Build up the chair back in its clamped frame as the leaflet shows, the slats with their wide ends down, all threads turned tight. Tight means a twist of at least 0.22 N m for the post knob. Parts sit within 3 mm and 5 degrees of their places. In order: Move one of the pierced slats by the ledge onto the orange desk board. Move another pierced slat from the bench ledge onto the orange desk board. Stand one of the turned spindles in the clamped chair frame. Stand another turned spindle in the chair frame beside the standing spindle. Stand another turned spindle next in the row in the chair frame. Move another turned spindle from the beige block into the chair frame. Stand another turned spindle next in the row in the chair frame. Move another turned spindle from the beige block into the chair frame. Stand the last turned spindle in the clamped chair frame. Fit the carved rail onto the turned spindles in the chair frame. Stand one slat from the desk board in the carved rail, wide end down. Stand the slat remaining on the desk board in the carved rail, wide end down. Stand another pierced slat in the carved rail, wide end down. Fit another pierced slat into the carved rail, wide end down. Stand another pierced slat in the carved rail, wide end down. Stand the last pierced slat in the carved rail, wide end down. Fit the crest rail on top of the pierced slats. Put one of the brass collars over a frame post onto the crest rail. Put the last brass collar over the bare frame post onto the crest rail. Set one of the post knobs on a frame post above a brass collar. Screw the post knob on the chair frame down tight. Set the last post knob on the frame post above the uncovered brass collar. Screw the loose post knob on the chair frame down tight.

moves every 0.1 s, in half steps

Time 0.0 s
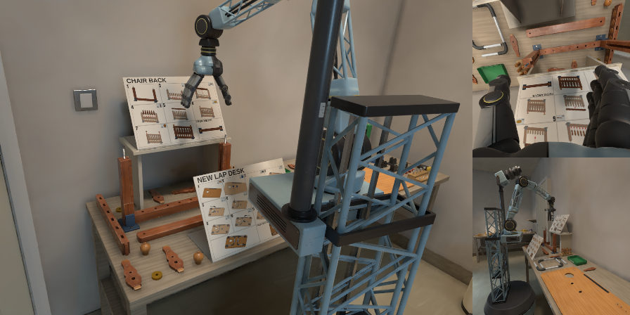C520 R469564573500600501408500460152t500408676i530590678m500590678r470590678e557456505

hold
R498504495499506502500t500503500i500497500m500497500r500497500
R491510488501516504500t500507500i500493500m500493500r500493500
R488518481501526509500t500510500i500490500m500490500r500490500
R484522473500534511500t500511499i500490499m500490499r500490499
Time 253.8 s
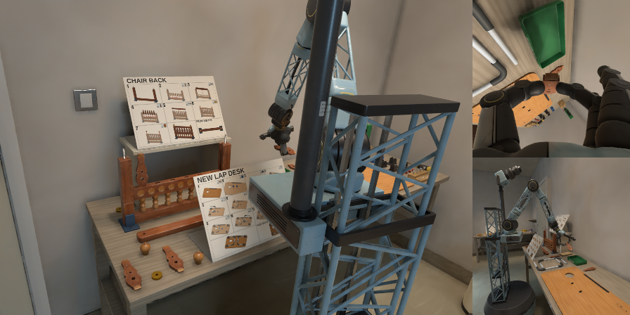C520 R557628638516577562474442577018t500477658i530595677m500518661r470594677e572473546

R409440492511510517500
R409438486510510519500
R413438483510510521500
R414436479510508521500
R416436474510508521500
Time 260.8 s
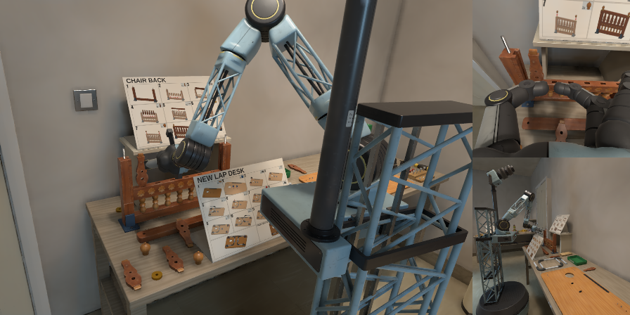C520 R435613518449542575583500556008t500484657i530625657m500515660r470623658e517486509

B475500500
hold
hold
hold
hold
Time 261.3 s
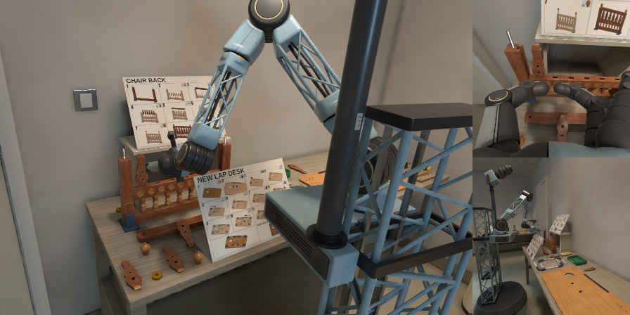C520 R437613514449542575583500556008t500484657i530625657m500515660r470623658e520486504

hold
hold
hold
hold
hold
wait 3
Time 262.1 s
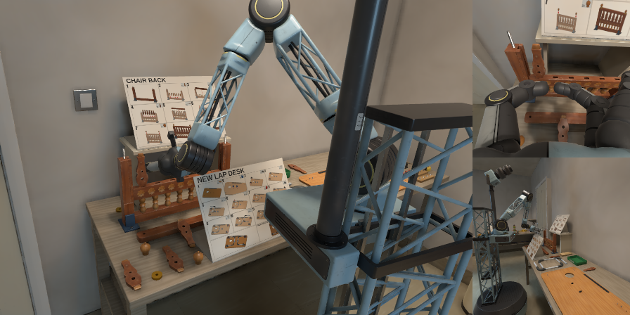C520 R437613514449542575583500556008t500484657i530625657m500515660r470623658e520486503

hold
hold
hold
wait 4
R500500500501500498500
R496498499501494492500t500496501m500504500
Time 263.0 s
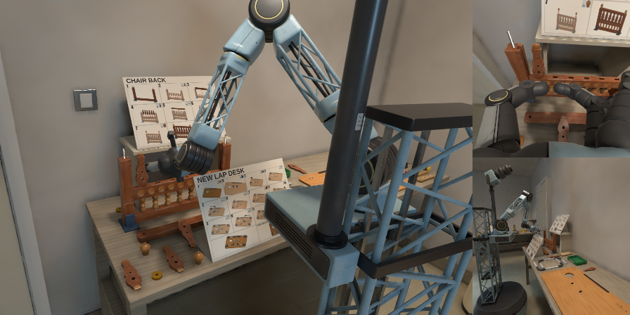C520 R437613514450542575583499556008t500484657i530625657m500515660r470623658e520486503

R493498495502486482500t500492501m500507500
R490496492505480474500t500489501m500510500
R486494491507474469500t500488501m500511500
R484494490507468464500t500488500m500512500
R485494488507464462500t500490501m500510500
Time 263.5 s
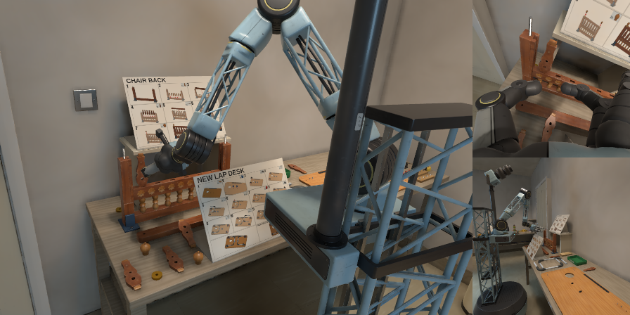C520 R433612512446553566564474573036t500470658i530625656m500529660r470623658e525480500

R483494488507462462500
R481494489507460464500
R481494489508458467500t500498499
R483494489510456467500
R483494488511456470500
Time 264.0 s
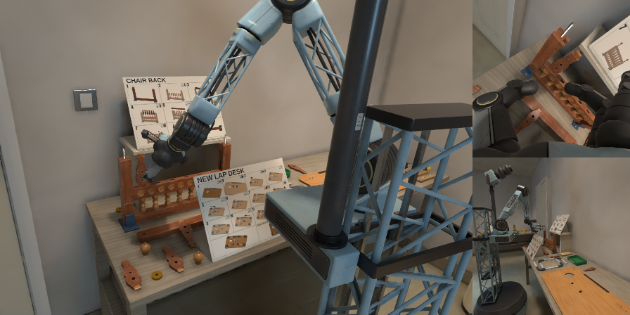C520 R428611508443566550520452585046t500465658i530625656m500534660r470623658e533473494

R481494487510454472500
R481494489510452474500
R483494489509452476500
R483494489509452480500
R483494489511450483500
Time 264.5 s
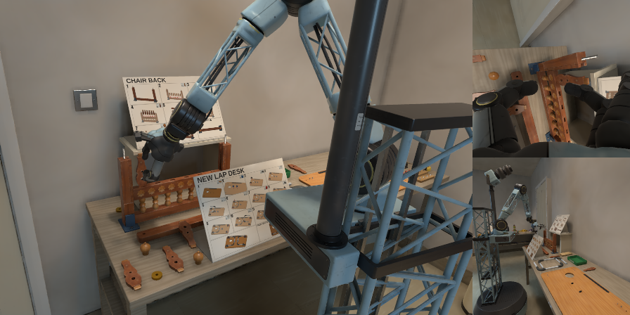C520 R423610505441575531470444577046t500464658i530625656m500534660r470623658e537469490

R480496491512450483500
R483498489512450485500
R485504488509452486500
R490512492509454488500
R492522493507456488500
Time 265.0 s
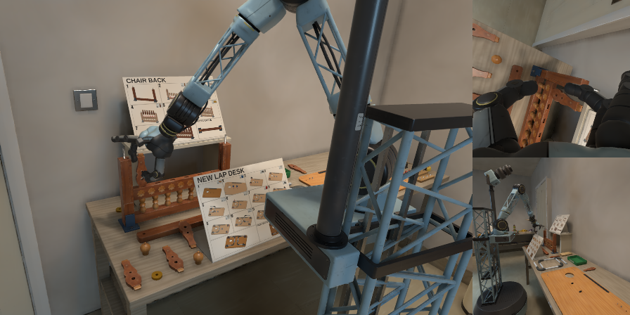C520 R419612502442581512433444549046t500464658i530625656m500534660r470623658e535468484

R497530497505458487500
R500534494505458487500e461514479
R507548498505454485500e455524494
R510564497502452484500e448536513
R515580501499452480500e443548528
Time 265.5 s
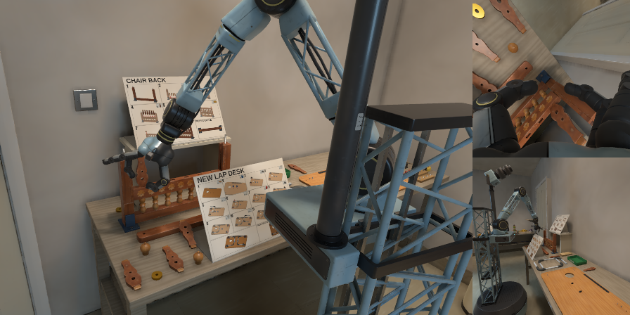C520 R420626500454588492411455512046t500464658i530625656m500534660r470623658e523473481

R520590503497450480500e440556538
R526596503495452479500
R530600505492454480500
R539598510490456479500
R550592516490460481500
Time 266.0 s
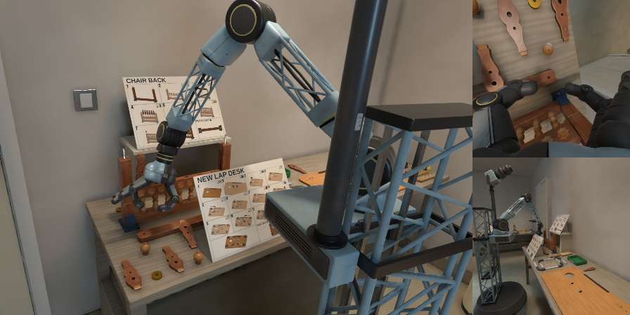C520 R430653501481594471408473473046t500464658i530625656m500534660r470623658e507491493

R561580520490466481500e462566541
R570568525490470481500e471556534
R572550530493478485500e481540529
R570534530495484485500
R564520528498490487500
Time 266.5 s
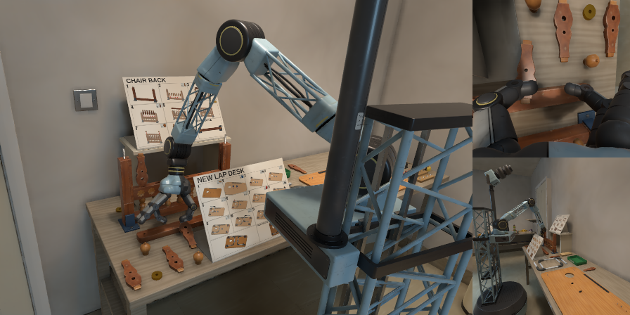C520 R449668508503593463413484454046t500464658i530625656m500534660r470623658e500504502

R555512524500494489500
R544506520501498492500
R533502514500498494500
R517500506
hold
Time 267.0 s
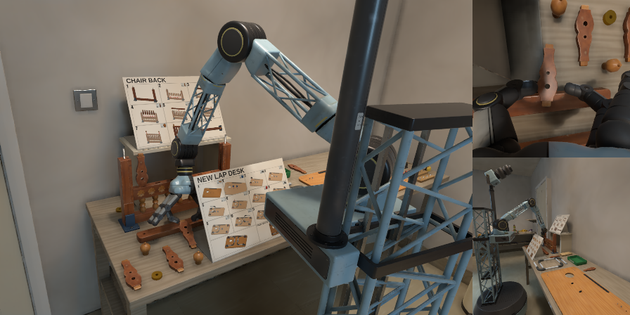C520 R458669512508592463413488452046t500464658i530625656m500534660r470623658e501505505

hold
hold
R502516494501502498500
R506532489499502496500
R509538488498502493500
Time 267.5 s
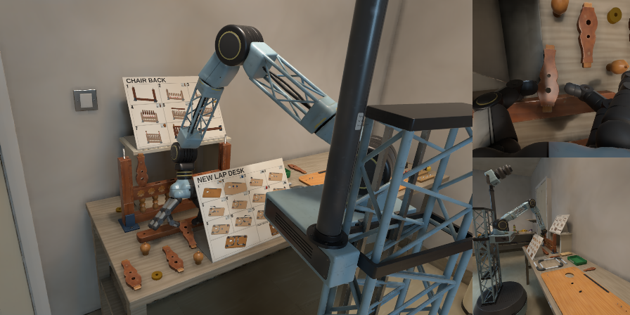C520 R458673511510592462413490452046t500464658i530625656m500534660r470623658e499507505

R508534490498502493500e477528494
R508528490499500496500
R505522491499500496500
R503512497r500502498
Rr500501499
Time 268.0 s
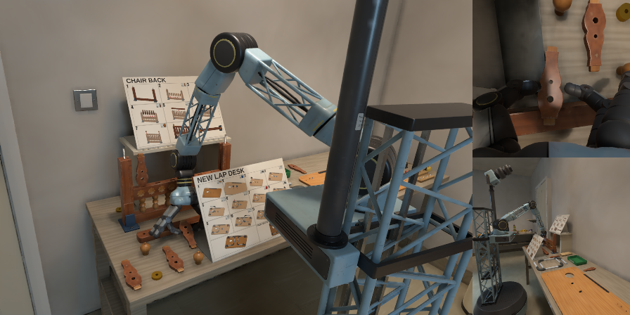C520 R460679509512591461412492453046t500464658i530625656m500534660r470626656e496512505

Rr500501499
hold
Rr500501499
Rt500499500m500499500r500497502
Rt500502500m500496500
Rt500504500m500495500r500498502
Rm500495500r500499501
